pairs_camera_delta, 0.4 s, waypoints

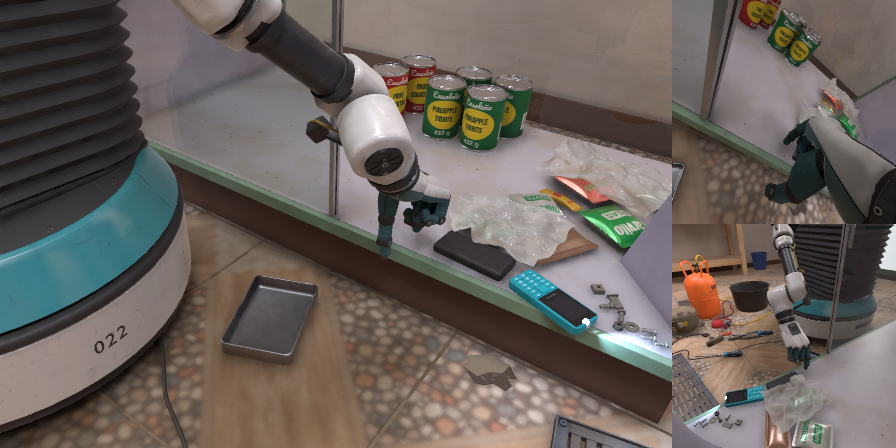R 95 17 806, -2 83 56, 64 -42 64, 44, tips 15 6 125, 15 87 126, 6 44 74, -10 40 66, -22 39 59. Camera 630, 2 -82 -57

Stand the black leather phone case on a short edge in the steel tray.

position x=+33 y=-12 z=+33 rotation rx=-2.4 ry=+2.1 rz=-2.5 grip=+1 thumb thumb_x=+0 thumb_y=+0 thumb_z=+0 index index_x=+0 index_y=+1 index_z=+0 middle middle_x=+0 middle_y=+0 middle_z=+0 ring ring_x=+0 ring_y=+0 ring_z=+0 little little_x=+0 little_y=+0 little_z=+0
